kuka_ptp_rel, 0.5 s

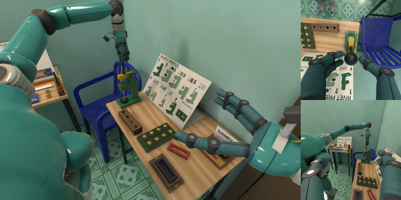R joints 52 38 12 100 -52 92 -128, 400 -148 454, -22 97 -7, 97 23 3, 126, tips 0 -75 146, 12 74 147, -12 74 147. L joints 106 89 -88 78 106 -93 -77, 486 484 316, 2 1 -100, -4 100 1, 37, tips 0 28 145, 12 -26 147, -12 -26 147. Torso joints 469. Base. Camera 191 -274 670, 41 65 -63, 85 -53 0

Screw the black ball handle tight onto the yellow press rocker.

R: PTP_REL {A1 0.05, A2 0.01, A3 0.00, A4 -0.01, A5 0.00, A6 0.00, A7 0.01}
L: PTP_REL {A1 2.53, A2 -0.45, A3 -3.36, A4 0.21, A5 0.34, A6 -0.05, A7 61.14}
L: GRIP(36.5)
